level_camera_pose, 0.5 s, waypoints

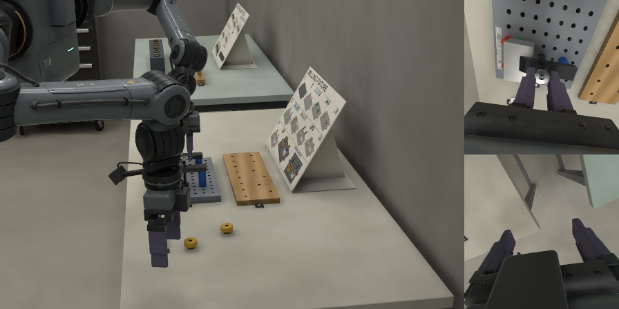R -132 594 1097, 0 100 0, -14 0 -99, 94. L -149 675 1778, 0 100 0, 99 0 12, 22. Base. Camera 793, -1 35 93, 100 2 0
R467648524500600500486500401094 L463669695500600500599500512022 B500500500

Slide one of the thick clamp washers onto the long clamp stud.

L463670695500600500599500512000
